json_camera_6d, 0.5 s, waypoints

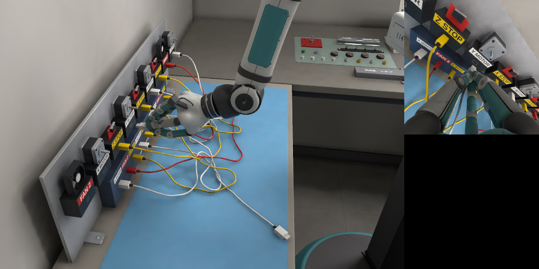R -121 -28 950, -88 24 41, 29 -42 86, 4, tips 0 -7 150, 8 0 150, 4 10 152, -7 10 148, -10 -3 149. Camera 688, -1 -81 -59
{"arm": {"position": [-0.121, -0.028, 0.950], "rotation": [-0.376, -0.875, -0.305, 0.286, -0.423, 0.860], "gripper": 0.004, "thumb": [0.000, -0.007, 0.150], "index": [0.008, 0.000, 0.150], "middle": [0.004, 0.010, 0.152], "ring": [-0.007, 0.010, 0.148], "little": [-0.010, -0.003, 0.149]}}

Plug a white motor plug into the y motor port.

{"arm": {"position": [-0.121, -0.027, 0.949], "rotation": [-0.376, -0.875, -0.304, 0.286, -0.422, 0.860], "gripper": 0.000, "thumb": [0.000, 0.005, 0.144], "index": [-0.005, 0.001, 0.144], "middle": [-0.003, -0.004, 0.144], "ring": [-0.001, 0.001, 0.142], "little": [0.002, 0.001, 0.142]}}
